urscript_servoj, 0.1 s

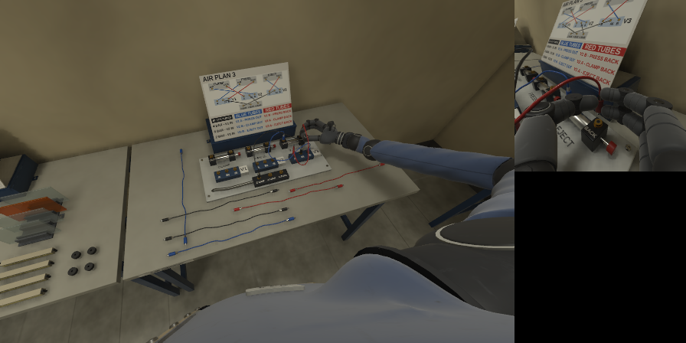R joints 29 66 -63 83 12 28 153, 847 -480 92, 76 63 -17, 64 -77 2, 3, tips 0 -14 159, 15 9 160, -15 13 161. Torso joints 885. Base. Head -16 53. Camera 126 -31 830, 57 -16 -80, -28 -96 0
servoj([0.5079, 1.1532, -1.0990, 1.4571, 0.2110, 0.4876, 2.6706])
rq_move(250)
set_thumb([0.000, -0.014, 0.159])
set_index([0.015, 0.009, 0.160])
set_middle([-0.015, 0.013, 0.161])
set_torso([0.885])
set_base([0.000, 0.000, 0.0000])
set_head([-0.2871, 0.9290])

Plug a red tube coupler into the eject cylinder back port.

servoj([0.5069, 1.1511, -1.0988, 1.4526, 0.2113, 0.4902, 2.6698])
rq_move(255)
set_thumb([0.000, -0.003, 0.152])
set_index([0.015, 0.001, 0.156])
set_middle([-0.015, 0.003, 0.156])
set_base([0.000, 0.000, 0.0001])
set_head([-0.2856, 0.9293])
